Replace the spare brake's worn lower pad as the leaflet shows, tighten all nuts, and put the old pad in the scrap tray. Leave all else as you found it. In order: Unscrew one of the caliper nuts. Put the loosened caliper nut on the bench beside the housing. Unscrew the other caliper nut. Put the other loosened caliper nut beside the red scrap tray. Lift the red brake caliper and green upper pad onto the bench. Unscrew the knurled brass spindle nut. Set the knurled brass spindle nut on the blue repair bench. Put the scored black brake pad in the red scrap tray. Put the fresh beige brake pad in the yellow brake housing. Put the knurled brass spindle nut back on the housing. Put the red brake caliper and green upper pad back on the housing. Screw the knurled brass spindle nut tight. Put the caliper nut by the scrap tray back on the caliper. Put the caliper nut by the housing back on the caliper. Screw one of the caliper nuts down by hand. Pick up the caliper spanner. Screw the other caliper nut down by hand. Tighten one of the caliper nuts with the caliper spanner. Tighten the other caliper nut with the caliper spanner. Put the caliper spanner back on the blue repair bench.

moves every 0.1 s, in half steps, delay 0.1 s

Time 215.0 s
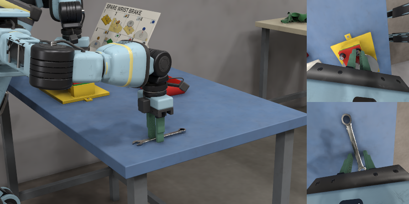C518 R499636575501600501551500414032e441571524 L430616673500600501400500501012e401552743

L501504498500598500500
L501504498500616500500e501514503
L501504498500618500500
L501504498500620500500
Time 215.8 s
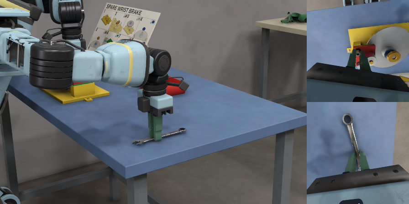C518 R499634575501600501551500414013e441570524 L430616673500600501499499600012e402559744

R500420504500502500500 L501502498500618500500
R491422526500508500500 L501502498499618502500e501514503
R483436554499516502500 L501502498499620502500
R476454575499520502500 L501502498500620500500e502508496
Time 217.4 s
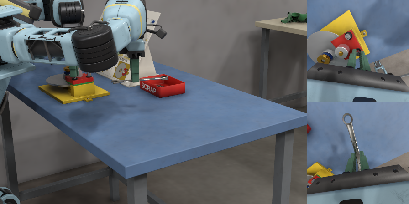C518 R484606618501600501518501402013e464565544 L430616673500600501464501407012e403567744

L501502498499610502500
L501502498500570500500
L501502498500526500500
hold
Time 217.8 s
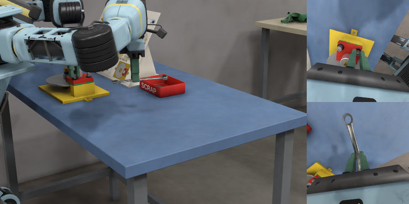C518 R484606618501600501518501402013e464565545 L430616673500600501416501446012e403567744

hold
L501502498500494500514
L501502498500484500510
L500502500500446500500
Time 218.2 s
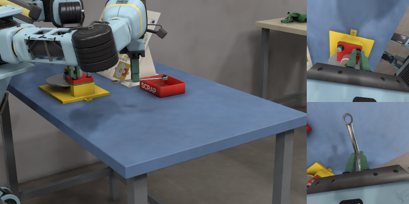C518 R484606618501600501518501402013e464565545 L430616673500600501415501447013e403568744

L500500500500406500500
L499500502500388500500e499492502
L500500500500384500500
L500500500501384498500
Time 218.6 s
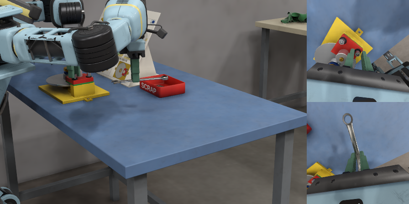C518 R484606618501600501518501402013e464565544 L430616673500600501469501405022e403567744

L500498500501382498500e500490500
L500500500500384500500
L500500500500386500500
L500500500500386500500e500492500
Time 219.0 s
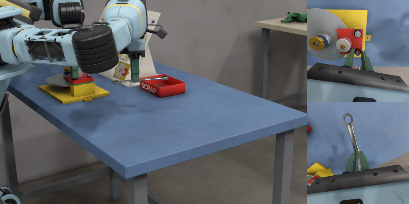C518 R484606618501600501518501402013e464566545 L430616673500600501544501410022e403566744

L500500500500384500500
L500500500500384500500
L500500500500382500500e498486499
L500500500500384500500
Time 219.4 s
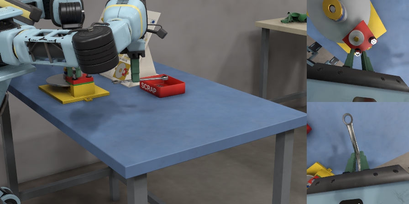C518 R484606618501600501518501402013e464566545 L430616673500600501597500475022e403565744

L500500500500386500500
L500502500500384500500
L500500500500384500500e499484497
L500500500500384500500
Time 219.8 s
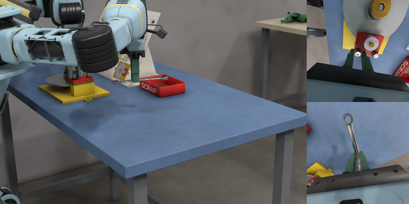C518 R484606618501600501518501402013e464565545 L430616673500600501582499558022e402563744

L500498500500384500500
L500500500500384500500
L500500500501384498500e499482497
L500500500501384498500
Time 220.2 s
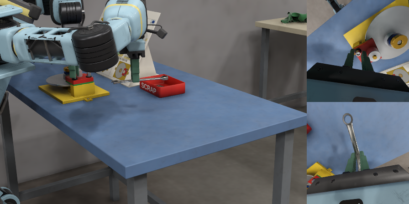C518 R484606618501600501518501402013e464565544 L430616673500600501509499600022e402560744

L500500500500384500500
L500500500500386500500e498486499
R500500500 L500500500500392500500
L500500500500432500500
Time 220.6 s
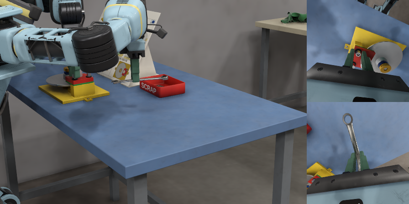C518 R484606618501600501518501402013e464565544 L430616673500600501430499571022e402556743

hold
hold
hold
L500500500500504500478
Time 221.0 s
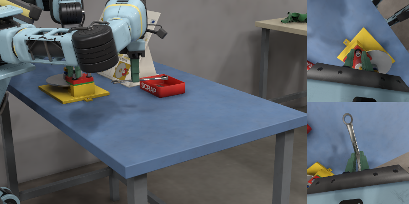C518 R484606618501600501518501402013e464565544 L430616673500600501412499547022e402555743

L500500500500514500500
L500500500500554500500
L501500498498594499500e500510504
L501500498498614499500
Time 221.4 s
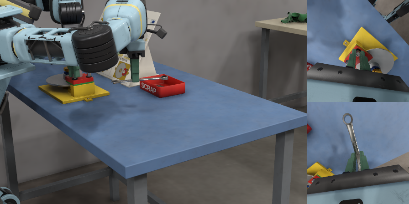C518 R484606618501600501518501402013e464565544 L430616673500600502422499562012e402556743

L501500498500616500500
L501500498500618500500e501512503
L501500498500618500500
L501500498500616500500e501506498
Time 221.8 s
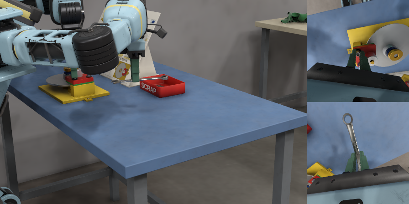C518 R484606618501600501518501402013e464566545 L430616673500600501495499600012e402559744

L501500498499616502500
L501500498500618500500
L501498498500618500500
L501498498500616500500
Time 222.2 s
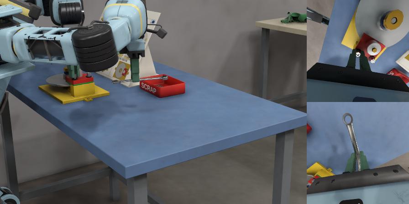C518 R484606618500600501518501402013e464565544 L430616673500600501574499567012e402562744

L501498498500616500500e501504498
L501498498500616500500
L501498498499616502500
L501498498499616502500
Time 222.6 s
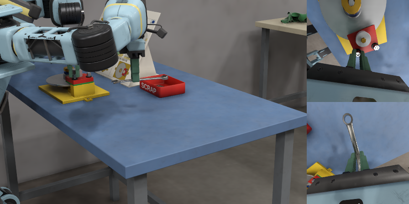C518 R484606618501600501518501402013e464565544 L430616673500600501597500476012e402564744

L501498498500616500500
L501498498500618500500e503504499
L501498498500616500500
L501498498500616500500
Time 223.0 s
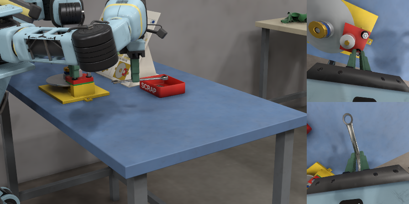C518 R484606618501600501518501402013e464565544 L430616673500600501554501416012e403566744

L501498498500614500500e500504500
L501498498500616500500
L501498498499616502500
L501498498499616502500e500502500
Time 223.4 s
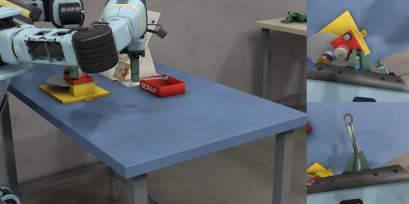C518 R484606618501600501518501402013e464566544 L430617673500600501471501404012e403567744

L501498498500608500500
L501498498500570500500
hold
hold
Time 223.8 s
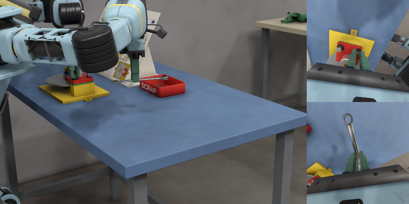C518 R484606618501600501518501402013e464565544 L430617673500600501415501448012e403568744

hold
L501498498500496500515
L501498498500484500510
L500500500500446500500
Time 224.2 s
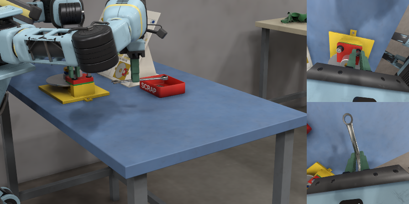C518 R484606618501600501518501402013e464565544 L430616673500600501415501447026e403568744

L499502502500406500500e499496502
L499500502500388500500
L500500500500386500500e499492502
L500500500500384500500
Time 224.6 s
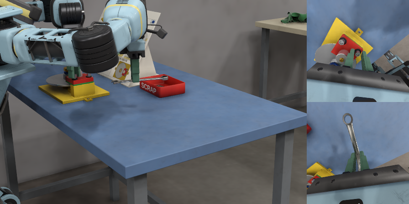C518 R484606618501600501518501402013e464566544 L430616673500600501457501410022e403568744

L500500500500384500500
L500498500501384498500e499492502
L500500500501384498500
L500500500500384500500e498486499
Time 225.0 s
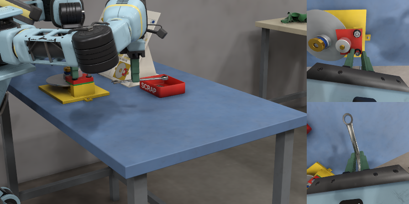C518 R484606618501600501518501402013e464566544 L430616673500600501541501409022e403566744

L500500500500382500500
L500500500500384500500
L498502499500384500500e501492498
L500500500500384500500
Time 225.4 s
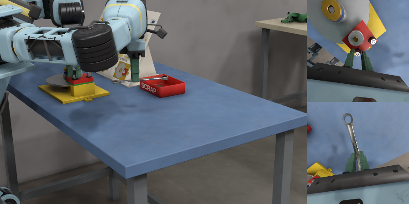C518 R484606618500600501518501402013e464565544 L430617673500600501596500473022e403564744

L500500500500386500500
L500500500500386500500e500492500
L500500500500384500500
L500500500500384500500
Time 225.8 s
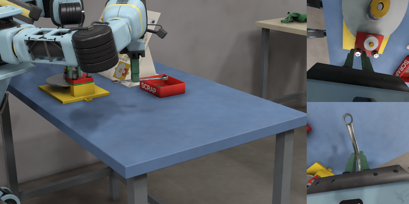C518 R484606618501600501518501402013e464566544 L430617673500600501583499556022e403562744

L500498500500384500500e497486501
L500500500500386500500
L500500500501386498500
L500502500500386500500e498484499
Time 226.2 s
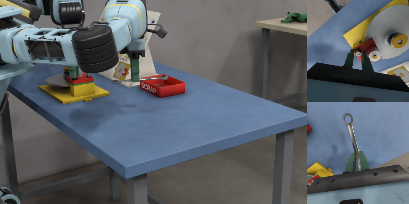C518 R484606618501600501518501402013e464565544 L430616673500600501501499600022e402560744

L500500500500384500500
L500498500500384500500
L500500500500392500500
L500500500501432498500
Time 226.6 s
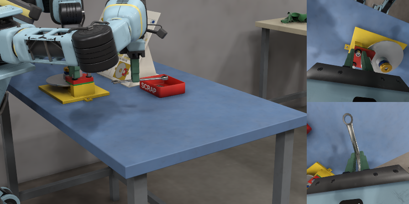C518 R484606618501600501518501402013e464565544 L430616673500600501425499566022e402557743

L500500500501474498500
hold
hold
L499500502500506500478
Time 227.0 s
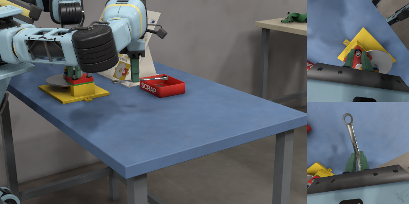C518 R484606618501600501518501402013e464565544 L430616673500600501413499549022e402556743

L499500502500516500500e498498504
L500500500499554502500
L501500498499594502500e501510503
L501500498500612500500
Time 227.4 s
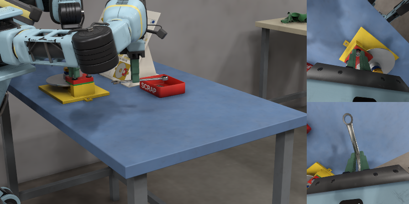C518 R484606618501600501518501402013e464566545 L430616673500600501423499564012e402557744

L501500498500614500500
L501500498499618502500e500514504
L501500498499616502500
L501500498499614502500
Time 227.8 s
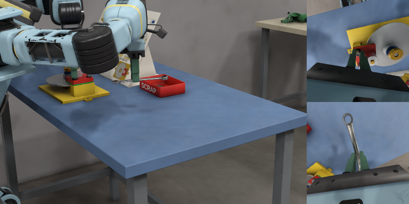C518 R484606618501600501518501402013e464566545 L430616673500600501498499600012e402560744

L501500498500616500500e501506498
L501500498500618500500
L501500498499616502500
L501500498499614502500
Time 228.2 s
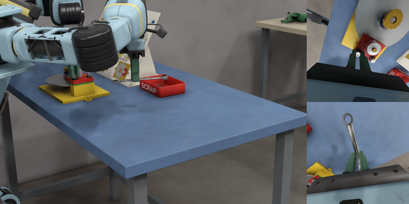C518 R484606618501600501518501402013e464565544 L430617673500600501575499566012e402562744

L501500498500616500500
L501500498500616500500e501508503
L501500498499616502500
L501500498499616502500e500504500
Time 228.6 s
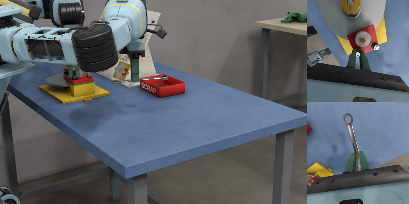C518 R484606618501600501518501402013e464565544 L430617673500600502599500486012e403564744

L501500498500616500500
L501500498500618500500
L501500498499618502500
L501500498499616502500
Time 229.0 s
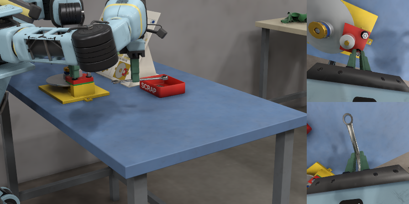C518 R484606618501600501518501402013e464565544 L430617673500600502553501415012e403566744

L501500498499614502500e500500500
L501500498500616500500
L501500498500616500500
L500500500499616502500
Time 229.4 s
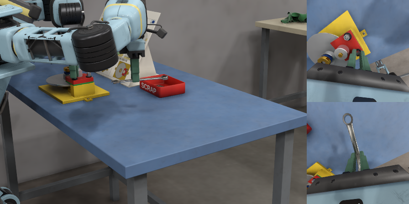C518 R484606618501600501518501402013e464565544 L430617673500600502470502405012e403567744

L500500500499608502500
L500500500500566500500
L500500500500524500500
hold
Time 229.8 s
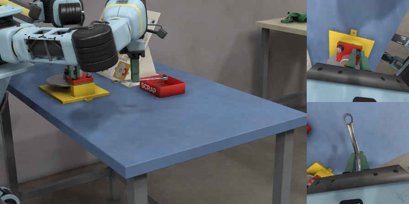C518 R484606618501600501518501402013e464565544 L430617673500600501415501448012e403569744

hold
L500500500500496500515
L500500500500484500510
L500500500500446500500e500492500
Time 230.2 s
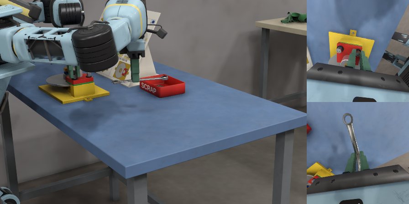C518 R484606618501600501518501402013e464565544 L430617673500600501414501449020e403569744

L500500500500406500500
L500500500500388500500
L500500500500384500500e499490502
L500500500500386500500
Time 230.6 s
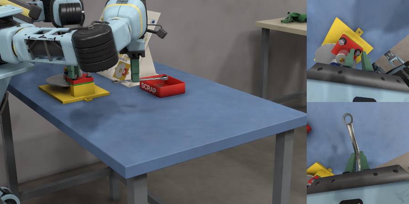C518 R484606618501600501518501402013e464565544 L430617673500600501457501410022e403568744

L500498500501386498500
L500498500501382498500
L500500500500384500500e500492500
L500502500500384500500
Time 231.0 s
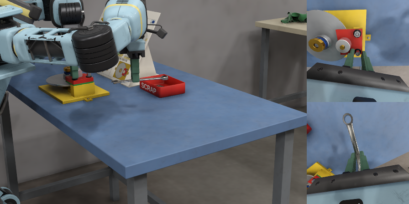C518 R484606618501600501518501402013e464565544 L430617673500600501541501409022e403566744

L500500500500384500500
L500498500500384500500e499492502
L500500500500386500500
L500500500500384500500
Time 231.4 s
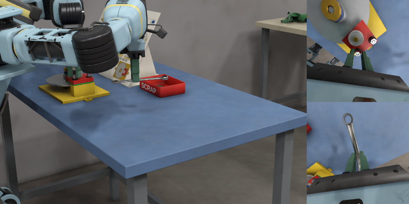C518 R484606618501600501518501402013e464566544 L430617673500600501596500472022e403565744

L500500500500386500500e498486499
L500500500500386500500
L500500500500384500500
L498502499500382500500
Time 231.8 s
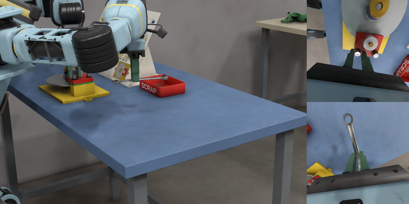C518 R484606618501600501518501402013e464566544 L430617673500600501577499564022e402562744

L500500500500384500500e500484496
L500500500500384500500
L500500500500384500500
L500500500500384500500
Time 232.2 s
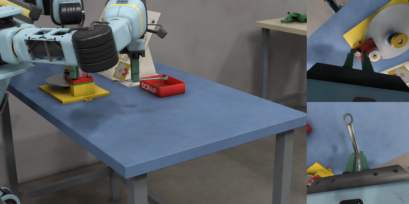C518 R484606618501600501518501402013e464565544 L430617673500600501512499599022e402560744

L500500500501384498500e499484497
L500500500501386498500
L498500499500394500500
L500500500500432500500
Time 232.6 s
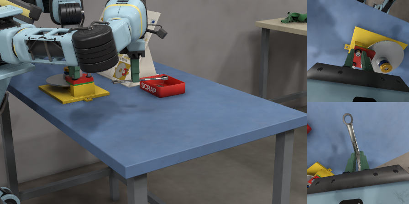C518 R484606618501600501518501402013e464565544 L430617673500600501432499573022e402558744

L500500500500474500500
hold
hold
L500500500500504500478
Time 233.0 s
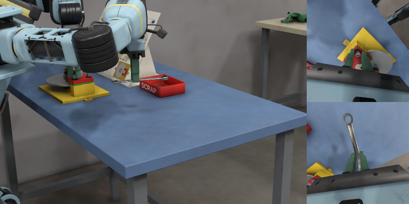C518 R484606618501600501518501402013e464565544 L430617673500600501413499549022e402557743

L500500500500516500500e499496502
L500500500500554500500
L502500501500594500500
L502500501500612500500e499510502
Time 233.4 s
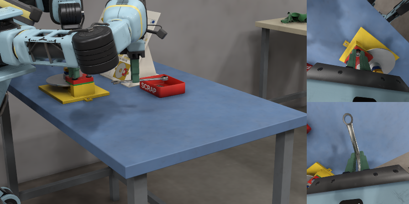C518 R484606618500600501518501402013e464566545 L430617673500600501424499564012e402557744

Re499492497 L503500499500616500500
L503500499499616502500e501512503
L503500499499616502500
L503500499500616500500
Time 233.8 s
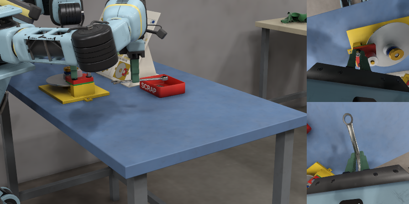C518 R484606618500600501518501402013e464566545 L430617673500600501498499600012e402560744

L503500499500616500500e501504498
L503500499500616500500
L501500498500616500500
L502500496500616500500
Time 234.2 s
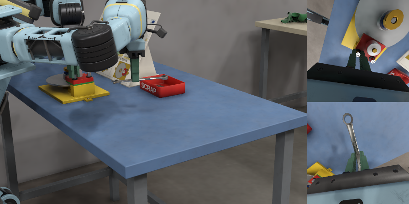C518 R484606618501600501518501402013e464565544 L430617673500600501575499567012e402562744

L502500496500616500500
L502500496500616500500e503508499
L502500496499616502500
L501500498499616502500e500504500
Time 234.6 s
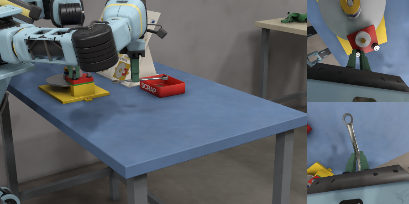C518 R484606618501600501518501402013e464565544 L430617673500600502599500486012e403565744

L501500498498616499500
L499500497498616499500
L499500497499616502500
L499500497499614502500e501504498
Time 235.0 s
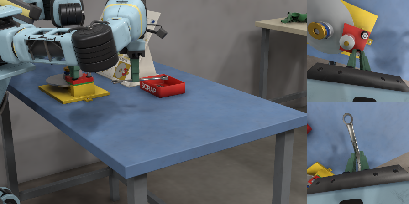C518 R484606618501600501518501402013e464565544 L430617673500600501544501410012e403567744

L499500497500616500500
L499500497500616500500
L498500499499616502500
L500498500499616502500
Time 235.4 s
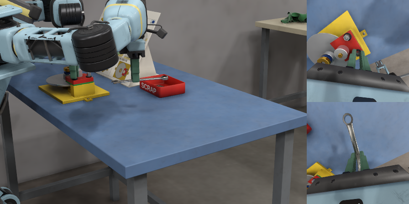C518 R484606618501600501518501402013e464565544 L430617673500600502470502405012e403568744

L500498500499608502500e500500500
L500498500500568500500
hold
hold
